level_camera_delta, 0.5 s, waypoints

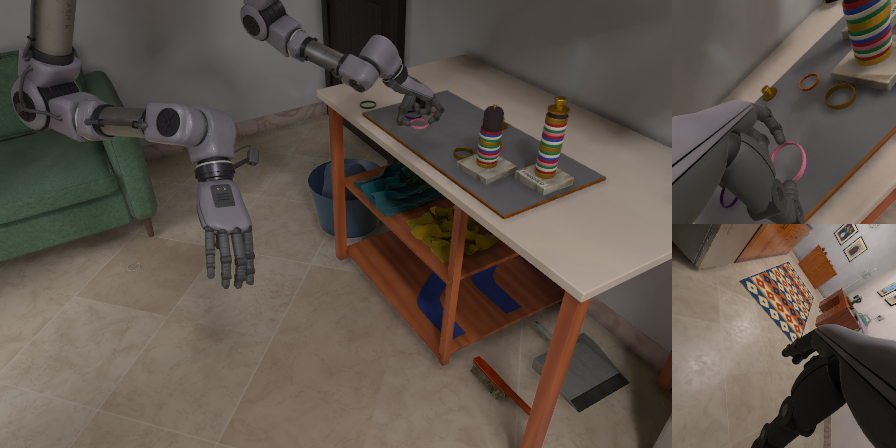R -202 598 713, -19 97 -15, 49 -3 -87, 96, tips 15 -12 123, 26 105 124, 5 106 125, -16 106 122, -40 102 103. L 190 646 1296, 1 100 0, -96 1 -27, 28, tips 15 -17 108, 24 -76 109, 5 -44 68, -11 -41 60, -27 -39 55. Base. Camera 1363, -2 59 80, 100 4 0

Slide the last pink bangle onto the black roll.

R500500500t500500500i500500500m500500500r500500500l500500500 L546408448500500500485t501497499i500503499m500500500r500500500l500500500 B500500500
